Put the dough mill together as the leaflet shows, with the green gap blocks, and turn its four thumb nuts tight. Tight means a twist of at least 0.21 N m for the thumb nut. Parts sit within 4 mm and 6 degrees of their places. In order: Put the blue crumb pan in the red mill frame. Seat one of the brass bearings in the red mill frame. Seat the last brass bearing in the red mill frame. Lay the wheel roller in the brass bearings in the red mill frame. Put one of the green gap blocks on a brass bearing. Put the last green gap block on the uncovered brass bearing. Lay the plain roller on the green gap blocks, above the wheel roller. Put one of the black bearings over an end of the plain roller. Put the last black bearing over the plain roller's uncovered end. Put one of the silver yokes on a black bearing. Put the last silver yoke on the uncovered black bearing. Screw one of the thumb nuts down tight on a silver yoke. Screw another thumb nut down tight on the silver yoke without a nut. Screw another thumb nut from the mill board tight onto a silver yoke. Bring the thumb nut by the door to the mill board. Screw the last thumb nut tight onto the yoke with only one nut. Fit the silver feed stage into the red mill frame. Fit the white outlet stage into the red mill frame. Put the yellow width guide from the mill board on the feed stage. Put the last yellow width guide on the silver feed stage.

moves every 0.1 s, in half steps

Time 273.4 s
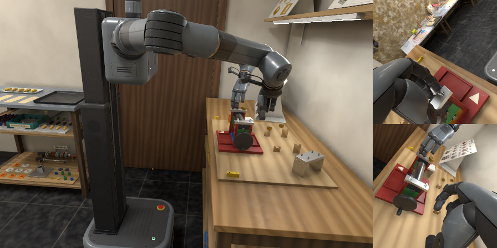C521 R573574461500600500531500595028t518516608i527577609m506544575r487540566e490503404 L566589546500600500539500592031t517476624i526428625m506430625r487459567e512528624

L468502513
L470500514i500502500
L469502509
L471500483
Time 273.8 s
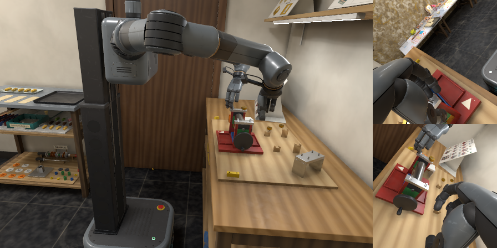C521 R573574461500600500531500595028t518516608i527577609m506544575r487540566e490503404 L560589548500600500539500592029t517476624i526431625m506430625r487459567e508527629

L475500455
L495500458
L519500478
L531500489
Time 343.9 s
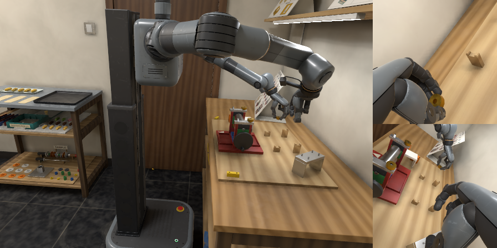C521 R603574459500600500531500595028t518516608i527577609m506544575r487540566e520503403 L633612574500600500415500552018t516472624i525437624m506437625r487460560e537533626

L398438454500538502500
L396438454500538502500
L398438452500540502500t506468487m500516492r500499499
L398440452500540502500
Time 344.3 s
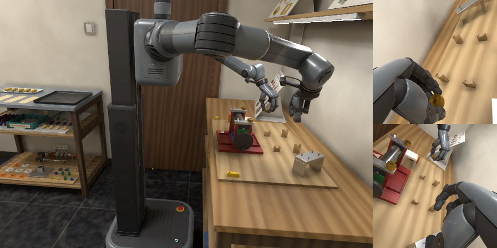C521 R603574459500600500531500595028t518516608i527577609m506544575r487540566e520503403 L611598564501600500432500574018t516472624i525437624m506437625r487459558e527523636

L398440452499538504500e472442524
L398438452499538504500t505469488r500499499e475444519
L398438452500540502500
L396440452502540502500
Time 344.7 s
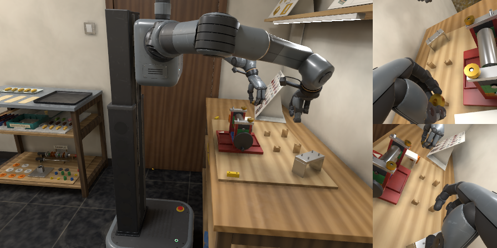C521 R603574459500600500531500595028t518516608i527577609m506544575r487540566e520503403 L590585555500600500456500590018t517472624i525437624m506437624r486457557e521512641

L398438452500538502500
L405448458500536502500
L418462463500532502500
L439492472500524502500
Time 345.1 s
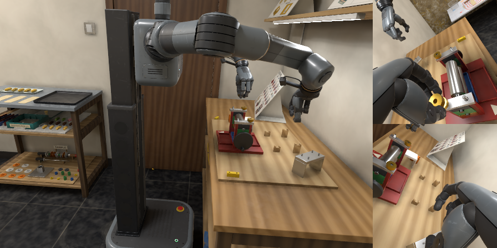C521 R603574459500600500531500595028t518516608i527577609m506544575r487540566e520503403 L570574546501600500480500598018t517472624i525437624m506437624r486457556e517505642

L459530481500516502500
L476552488500510502500
L491550496
L498534500
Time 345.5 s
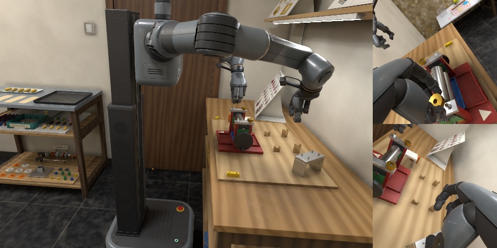C521 R603574459500600500531500595028t518516608i527577609m506544575r487540566e520503403 L564582543500600500488500599018t517472624i525437624m506437624r486457556e518510642

L498516502
hold
hold
hold
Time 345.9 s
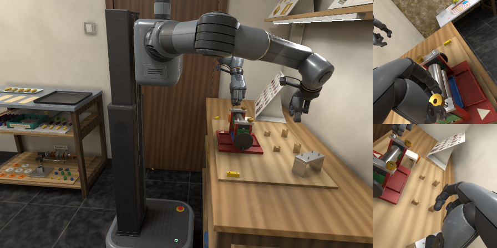C521 R603574459500600500531500595028t518516608i527577609m506544575r487540566e520503403 L564584543500600500488500599018t517472624i525437624m506437624r486457556e518511642

hold
hold
L502498498
hold
hold
L500500500
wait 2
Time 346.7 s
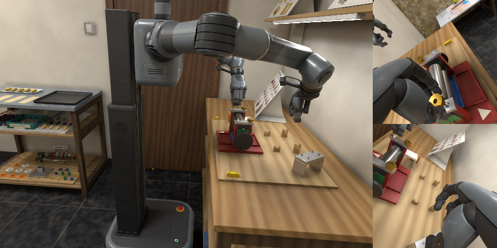C521 R603574459500600500531500595028t518516608i527577609m506544575r487540566e520503403 L564584543500600500488500599018t517472624i525437624m506437624r486457556e519511642

L494502499500500498500
L490502500499500496500
L492506500
L496510501
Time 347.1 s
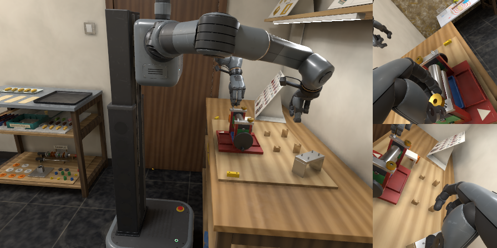C521 R603574459500600500531500595028t518516608i527577609m506544575r487540566e520503403 L563585543502600499488501599018t517472624i525437624m506437624r486457556e518511642

L500512500
L500512500
L500514500
L500520500500504500500
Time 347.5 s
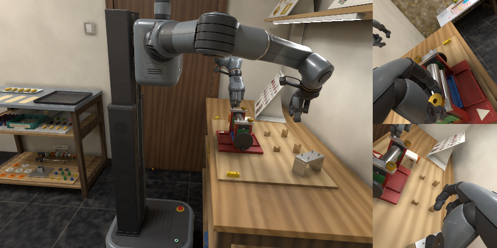C521 R603574459500600500531500595028t518516608i527577609m506544575r487540566e520503403 L563586543502600499488501599018t517472624i525437624m506438623r486457556e518512642

L502520502502524500500
L500508502502546502500
L500504502502566502500
L498502502500572502500e547516474
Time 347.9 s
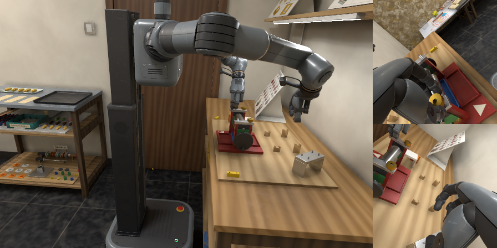C521 R603574459500600500531500595028t518516608i527577609m506544575r487540566e520503403 L563588543502600499518500598018t517472624i525437624m506438624r486457556e524515639

L498502502498550502500
hold
L498502502500504500500
hold
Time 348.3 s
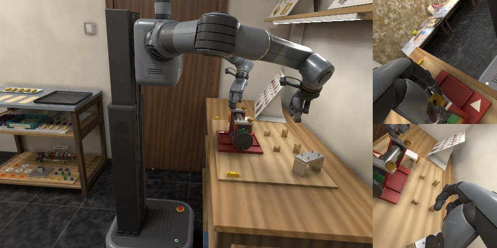C521 R603574459500600500531500595028t518516608i527577609m506544575r487540566e520503403 L563588543501600498539501592018t517472624i525437624m506438624r486457556e527516637

Lt503476492i499513496m500512495
L500500502503500503500t501492498i500504499m500504499
L500498500t500501500i500499500m500499500
L501500488504500501500t500501500i500499500
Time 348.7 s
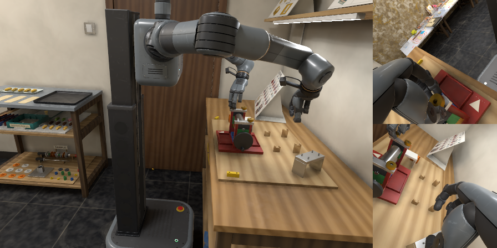C521 R603574459500600500531500595028t518516608i527577609m506544575r487540566e520503403 L563588543500600500539500592021t517473624i525436625m506437624r486457556e528516636

L504500474502500500500t500501500i500498500m500499500
L513498470t500500499i500497500m500497500
L522498476t500499499i500496500m500495500r500501502
L527500508t500496499r500501505
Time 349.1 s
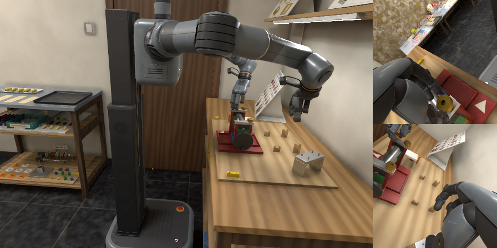C521 R603574460500600500531500595028t518516608i527577609m506544575r487540566e520503403 L566588539500600501539499592030t517480624i525433625m506434624r486457557e532519633

R499500496 L524498540t500495499i500498500m500497500r500502506
L502498544t499498500r500502506
R499498504 L479500528i500499500r500501505
L467502519i499506499r500500504
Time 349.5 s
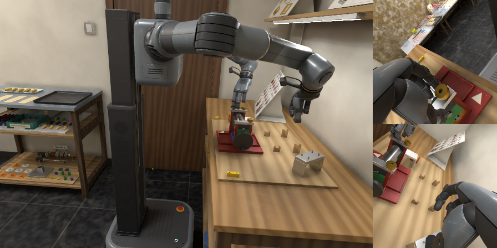C521 R603574459500600500531500595028t518516608i527577609m506544575r487540566e520503403 L567588545500600500539500592033t517476623i526422626m506431624r487460564e529517636

L467502519i499510498
R499498504 L469502520i499511498
L467502519i499510498
R499498506 L467502491i500504500m500509499e498494502
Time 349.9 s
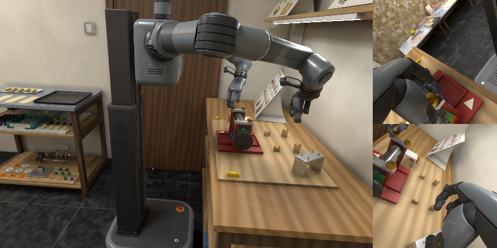C521 R603574459500600500531500595028t518516608i527577609m506544575r487540566e520503403 L560588547500600500539500592032t516476624i525433624m506423626r487459566e524514639

L474502459i500498501m500511498e519508490
L497502458
R501502496 L522500476m500500499
R499500496 L532500487i500498500m500498500
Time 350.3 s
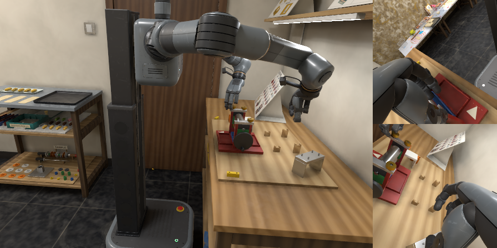C521 R603574460500600500531500595028t518516608i527577609m506544575r487540566e520503403 L559589541499600501539499592029t519478624i525432625m506433624r487459567e528517637

L534498487t497498500i500499500m500497501
L535498481
L534500479t495492499
R501502494 L529500507t496491498
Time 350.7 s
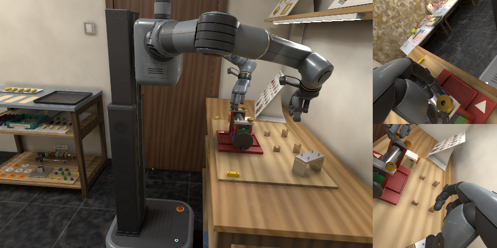C521 R603574460500600500531500595028t518516608i527577609m506544575r487540566e520503403 L566589539500600501539500592032t516479624i526431625m506430625r487459567e532519633

L521498542t499494499
R498498502 L502498548t501500500
R498498508 L479500530
R501500504 L467502519
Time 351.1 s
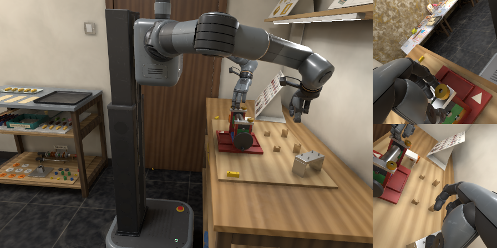C521 R603574459500600500531500595028t518516608i527577609m506544575r487540566e520503403 L567588545500600500539500592032t516475623i526422626m506430625r487459567e529517636

L467502517t501501500i499510499
L469502522i499511498
R499498506 L467504519i499510498m500506498
R499498506 L467504491i500504499m500510497e500492500
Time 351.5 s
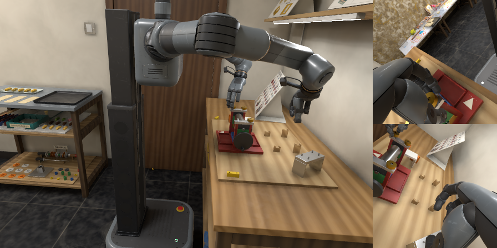C521 R603574459500600500531500595028t518516608i527577609m506544575r487540566e520503403 L560588547500600500539500592031t517476623i525433624m506423626r487459567e524515639

L474502459i500498500m500511497e519508490
R500500498 L497500458i500496501
L520500476m500500501
R499502496 L532500487m500498501
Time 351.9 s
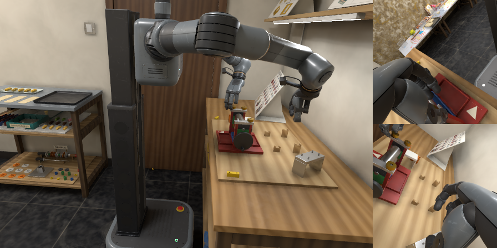C521 R603574460500600500531500595028t518516608i527577609m506544575r487540566e520503403 L559589541499600501539499592028t520477624i526431624m506433624r487459567e528517637

L534498487t497499500
L535500479t494497499
R503502497 L534500479t494493499m500499500
L529498509t495491499
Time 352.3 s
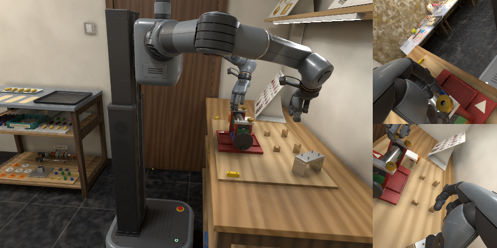C521 R603574460500600500531500595028t518516608i527577609m506544575r487540566e520503403 L566589539500600501539500592032t516480624i526430625m506431624r487459567e532520633

L523498542t499494499
L502500546t501499500
R499498506 L479500530t502501500
R501500504 L467502519
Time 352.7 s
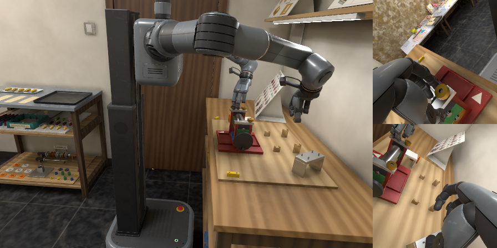C521 R603574459500600500531500595028t518516608i527577609m506544575r487540566e520503402 L567589545500600500539500592032t516475623i526422626m506430624r487459567e529517636

L467502517i499510499
R499498504 L467502521i499511498
L465502519i499510498m500505499
L467504491i500504499m500509498
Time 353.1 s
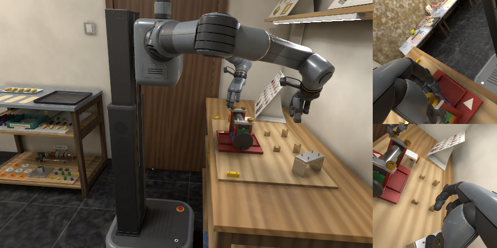C521 R603574459500600500531500595028t518516608i527577609m506544575r487540566e520503403 L560588547500600500539500592031t516475623i525433624m506423626r487459567e524515639

L476504460i500499501m500511498e522510486
R502500498 L497500458i500497501
R501502494 L522498476m500500501
L530500486i500498500
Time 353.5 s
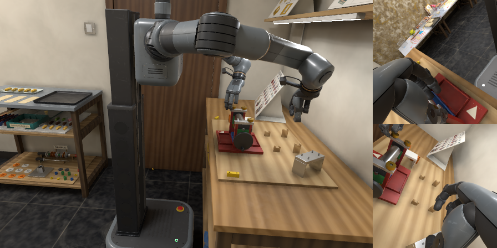C521 R603574460500600500531500595028t518516608i527577609m506544575r487540566e520503403 L559589541499600501539499592028t520477624i525431625m506433624r487459567e528517637

R498500500 L534498485t497499500m500497500
L535500479t494497500
L534500479t494493499
L529500509t496491499
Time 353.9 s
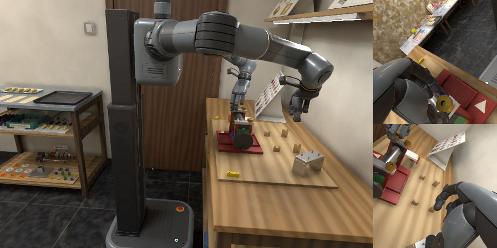C521 R603574460500600500531500595028t518516608i527577609m506544575r487540566e520503403 L566589539500600501539500592033t516480624i526430625m506430624r487459567e532520633

L523498542t499494499
L502498548t501499500
R499496506 L479500530t502501500
L467504519i499506499
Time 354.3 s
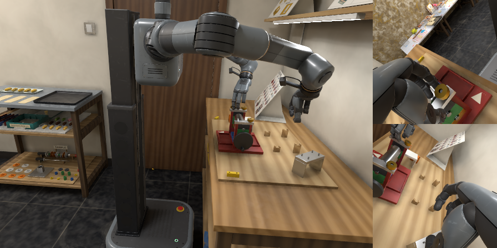C521 R603574459500600500531500595028t518516608i527577609m506544575r487540566e520503402 L567589545500600500539500592032t516475623i526422625m506430624r487459567e529518636

L467502517i499510499
R501500504 L469502522i499511498
L467502519i499510498m500506499
L467502491i500504499m500510498
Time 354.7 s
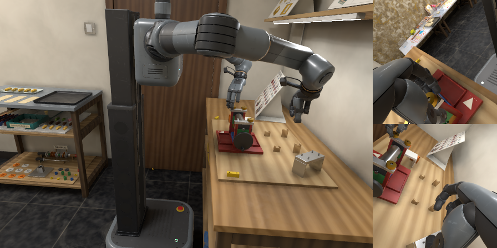C521 R603574459500600500531500595028t518516608i527577609m506544575r487540566e520503403 L560589547500600500539500592031t517476623i525433624m506423626r487459567e524515639

L474502459i500498501m500511498e519508490
R500500498 L497502458
L522500474i500497501m500500501
R499500496 L530500486m500498500
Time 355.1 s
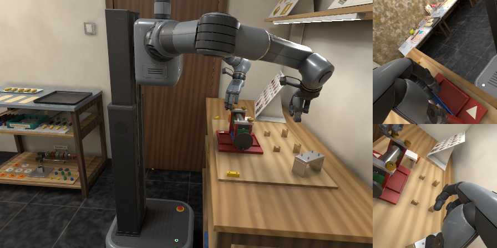C521 R603574460500600500531500595028t518516608i527577609m506544575r487540566e520503403 L559589541499600501539499592028t520477624i525431625m506433624r487459567e528517636

L534498487m500498500
L535500479t494496500
R503504497 L532500477t494493499
R501504494 L524498495t496491499
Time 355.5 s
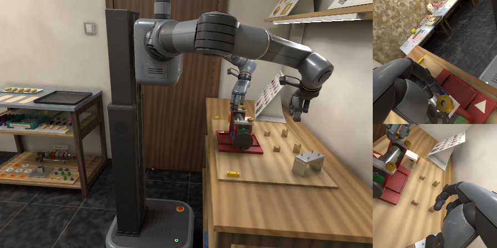C521 R603574460500600500531500595028t518516608i527577609m506544575r487540566e520503403 L566589539500600501539500592032t516480624i526431625m506431624r487459567e532520633

L514498518t498493499
L507500524t501499500
R499496506 L501500515t502501500
Lt502502500
